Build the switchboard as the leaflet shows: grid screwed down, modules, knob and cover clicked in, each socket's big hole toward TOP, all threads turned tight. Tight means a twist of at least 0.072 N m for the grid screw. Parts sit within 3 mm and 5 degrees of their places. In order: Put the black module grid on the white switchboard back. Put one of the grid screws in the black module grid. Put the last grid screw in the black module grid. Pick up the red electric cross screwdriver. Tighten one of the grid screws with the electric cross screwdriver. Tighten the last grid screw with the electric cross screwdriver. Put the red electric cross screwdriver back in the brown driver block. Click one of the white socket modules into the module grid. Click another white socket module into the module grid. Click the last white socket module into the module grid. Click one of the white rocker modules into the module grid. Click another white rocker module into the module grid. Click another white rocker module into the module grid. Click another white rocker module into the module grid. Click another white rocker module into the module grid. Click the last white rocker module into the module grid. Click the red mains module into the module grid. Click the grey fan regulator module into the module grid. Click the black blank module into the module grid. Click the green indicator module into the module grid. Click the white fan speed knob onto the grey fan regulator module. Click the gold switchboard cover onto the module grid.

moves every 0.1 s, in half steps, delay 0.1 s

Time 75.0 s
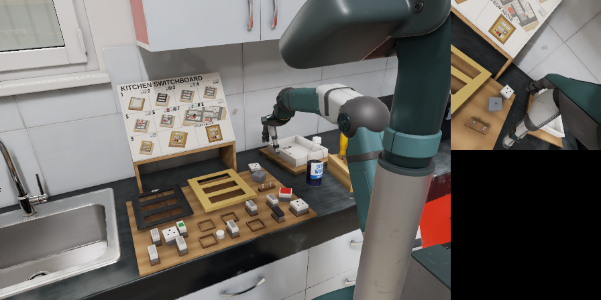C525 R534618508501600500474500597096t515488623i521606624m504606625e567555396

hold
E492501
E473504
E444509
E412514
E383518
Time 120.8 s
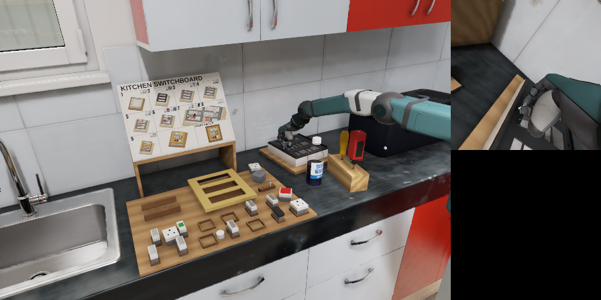C525 R558646563496600499457499590000t517534606i519555608m506544570e617572464

hold
hold
R500500500
hold
hold
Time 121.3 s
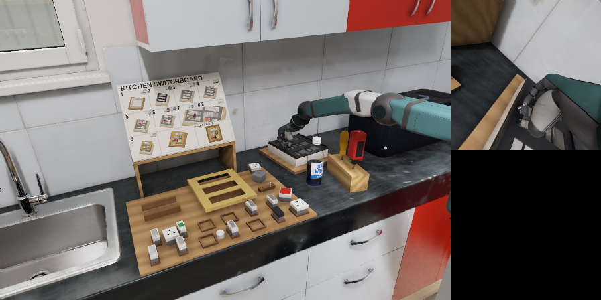C525 R558646563496600499457499590000t517534606i519555608m506544570e617573464

R500502500
R500504500
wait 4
Rt500501500i500499500
Rt500498500i500502500
Rt500495500i499505500
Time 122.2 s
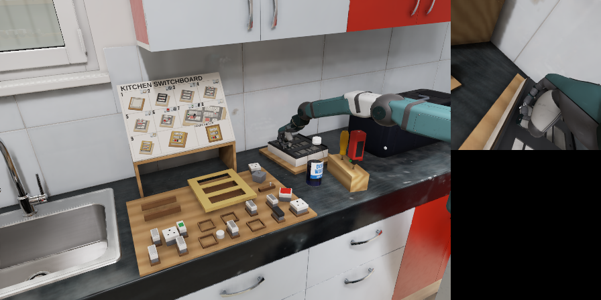C525 R558647563496600499457499590000t517534606i519555608m506544570e617573464

Rt500494501
Rt500497500i499506500m500500501
Rt500501500m500500502
hold
R501492498t500501500m500500502
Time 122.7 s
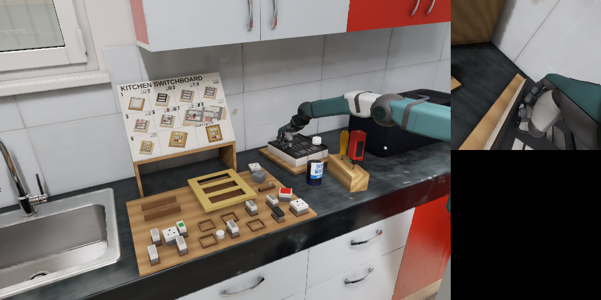C525 R558647563496600499457499590008t517530607i518562608m506544571e617573464

R501476498m500500502
R500472500m500500502
hold
hold
hold
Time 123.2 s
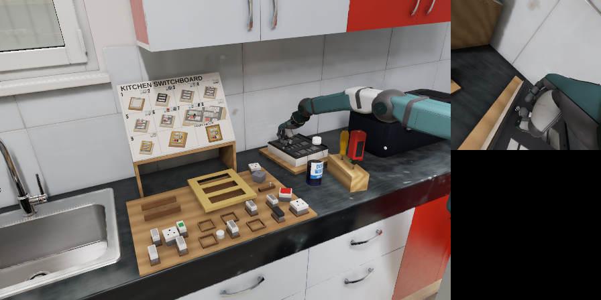C525 R558643563496600499457499590007t517531607i518563608m506543574e617570463

hold
hold
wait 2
R501476498
R498454492
R487448465500496500500
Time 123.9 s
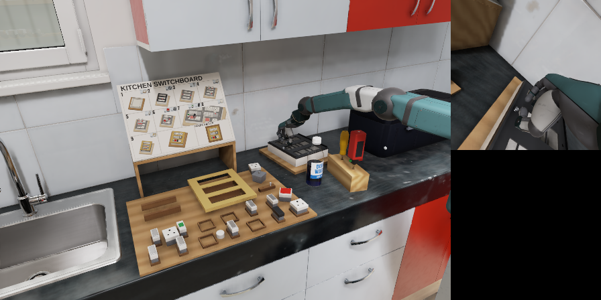C525 R558640563496600499457499590007t517531607i518563608m506543574e617569463

R476460431501490498500
R468470407501486498500
R464478398499484497500
R462484394499484497500
R459486392499482497500
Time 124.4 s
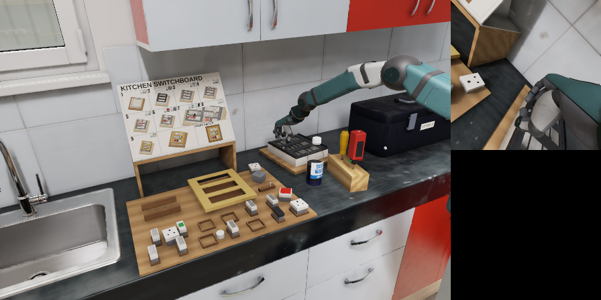C525 R551631542497600500447499585008t517531607i518563608m506543574e615544455

R460484390499482497500
R460484393499482497500
R461486395499482497500
R462488401499482497500
R469488420499486497500
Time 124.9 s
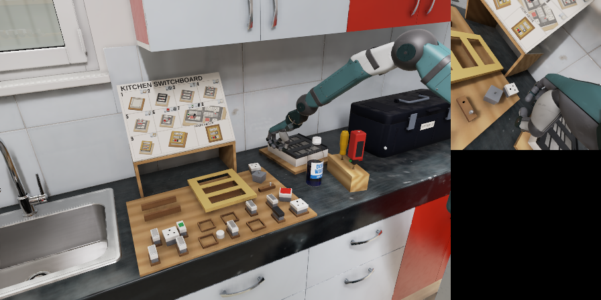C525 R541628515499600501434499575008t517531607i518563608m506543574e613528441

R476492441498490499500
R486496470498494499500
R493500488
hold
hold
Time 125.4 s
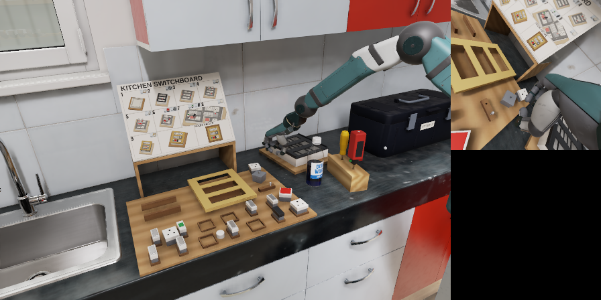C525 R538626505500600500429500571008t517531607i518563608m506543574e612523435

hold
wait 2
R496524495
R491552492500498500500
R485582486500496500500
R482598483500496500500
